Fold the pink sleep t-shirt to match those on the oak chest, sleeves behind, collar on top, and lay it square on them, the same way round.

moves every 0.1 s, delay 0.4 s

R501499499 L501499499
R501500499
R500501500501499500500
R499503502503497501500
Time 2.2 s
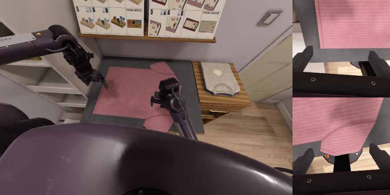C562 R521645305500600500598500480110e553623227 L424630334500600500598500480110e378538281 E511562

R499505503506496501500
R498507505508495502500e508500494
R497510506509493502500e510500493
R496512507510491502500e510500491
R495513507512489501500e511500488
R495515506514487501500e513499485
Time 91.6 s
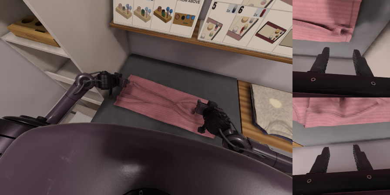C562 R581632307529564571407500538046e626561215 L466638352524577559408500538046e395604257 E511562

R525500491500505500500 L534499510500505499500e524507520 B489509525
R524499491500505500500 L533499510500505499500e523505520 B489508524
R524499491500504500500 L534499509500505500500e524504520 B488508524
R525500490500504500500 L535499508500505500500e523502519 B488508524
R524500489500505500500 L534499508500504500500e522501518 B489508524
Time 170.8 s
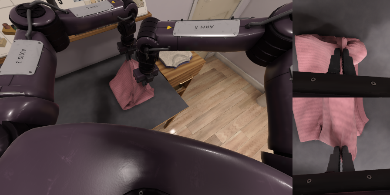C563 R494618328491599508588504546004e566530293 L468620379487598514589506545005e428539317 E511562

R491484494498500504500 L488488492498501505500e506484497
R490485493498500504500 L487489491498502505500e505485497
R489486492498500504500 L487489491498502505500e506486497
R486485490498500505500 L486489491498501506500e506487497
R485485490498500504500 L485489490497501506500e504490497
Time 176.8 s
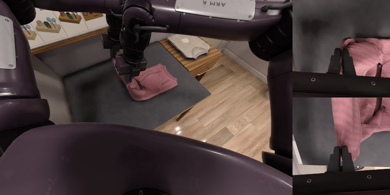C563 R476598318474597498586524545004e563526292 L448607369465593508588530536005e427518310 E511562

R499510497501500499500 L501515498502501497500
R499510497501500498500 L500515498501500497500
R498510497 L500514498501500496500
R499508497501500499500 L500511498501500497500
R500506497 L500508498501500498500
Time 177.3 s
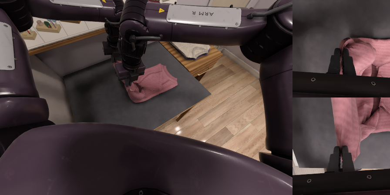C563 R475605317477597500587520545004e560529293 L448617369471595511590523536005e421523311 E511562

hold
hold
R501499499
L500499498
hold
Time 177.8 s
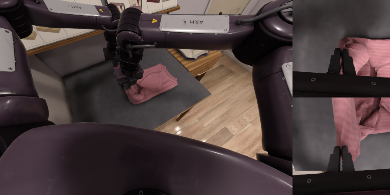C563 R474610316479598501587518545004e559531294 L448623369477596513591517537005e418526310 E511562

hold
hold
R500499499 L500500499
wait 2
R501499498
hold
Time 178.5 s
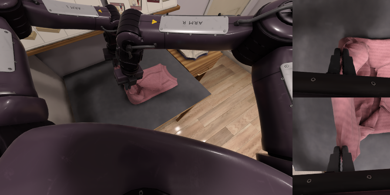C563 R474610316479598501587518545004e558531294 L447623368477596513591517537005e417526310 E511562

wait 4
R497500497 L498499497
R493501494 L496499495e499498499
R488503491 L493499494e497497498
R484505489 L491500493e493500497
R482507488499500501500 L489501492e489506497
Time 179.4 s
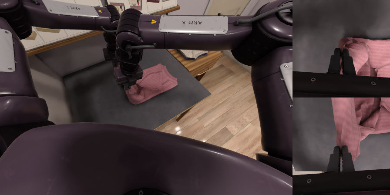C563 R473610316479598501587518545004e557531294 L447624368477596513591517537005e417526310 E511562

R482508488 L488502492e487510497
R482508489 L488503492e487508496
R483509489500500501500 L488503492501500500500
R483511489500500502500 L488505491
R483512489499500502500 L488507491501500499500
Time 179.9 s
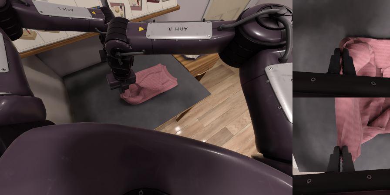C563 R464613311479598500587519545004e550533295 L441625365477596513591517537005e411527308 E511562

R484513490499500502500 L488510491e484512493
R485514491 L487511492500500498500e484514493
R489512493500500501500 L490509493e489511495
R493507494 L494505495
R497503496500500501500 L497502497501500500500
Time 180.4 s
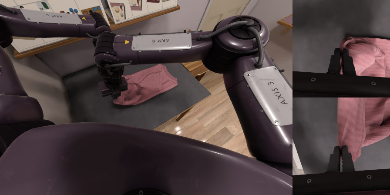C563 R454620306477597499587521545004e542538295 L434629361478597514592515537005e402530304 E511562

L500500498
hold
hold
hold
hold
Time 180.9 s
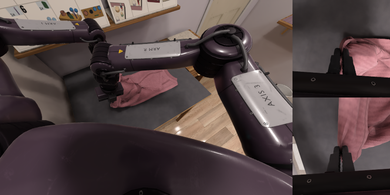C563 R451624304476597499587522545004e539540294 L431632360480597515592514537005e399533302 E511562

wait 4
R507494502501500499500 L505496501500500499500
R514488505502500497500e503487499 L509494503501501498500
R519484507502500496500 L511492505502501497500
R520483508503500495500 L512491505502500496500
R518484509503500495500 L511491505501500496500
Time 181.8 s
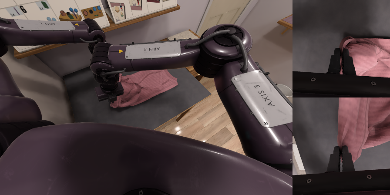C563 R451624304476597499587522545004e539540294 L431632360480597514592514537005e398533302 E511562

R515487506502500495500 L509493504501500496500
R509492503 L506496502
hold
hold
hold
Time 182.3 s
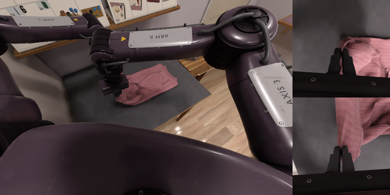C563 R461615310485599504588512546004e543532294 L437628363487598517593506537005e398533302 E511562

hold
B505494500
B513484500
B521473501
B528464500
B534457499
R503499499 B537454499
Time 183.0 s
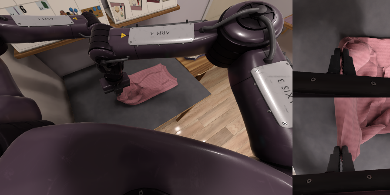C562 R462614310486599504588510546004e546531295 L438628364488598517593505537005e402533304 E511562

B537453500
B535456501
L498498497 B530462501
B524470500
B516480499
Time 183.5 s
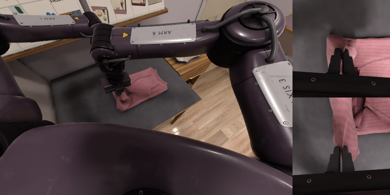C563 R462614310485599504588511546004e543531293 L438628364487598517593506536005e399532302 E511562

B507491500
hold
hold
hold
hold
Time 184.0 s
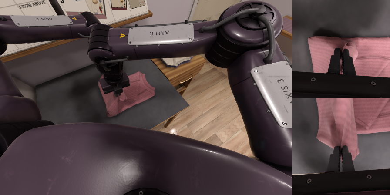C563 R461614309485599504588511546004e541531293 L437627363487598517593506537005e396532301 E511562

hold
hold
hold
hold
hold
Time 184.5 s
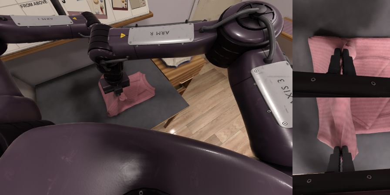C563 R462614310486599504588511546004e544531294 L438628364488598517593505537005e399533302 E511562

hold
hold
hold
hold
hold
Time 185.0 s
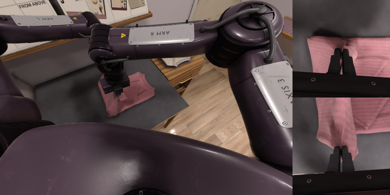C563 R462614310486599504588511546004e543531294 L438628363488598517593505537005e399533302 E511562

hold
hold
hold
hold
hold
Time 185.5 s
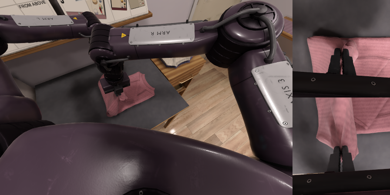C563 R462614310486599504588511546004e543531293 L438628363488598517593505537005e399533302 E511562

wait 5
Re499506501
Re501514503
Re500516503
R503501500501500500500 L502500499501500499500
R506503502502500500500 L504501500501500498500
R510505505504500499500 L506501501502500495500e496509499
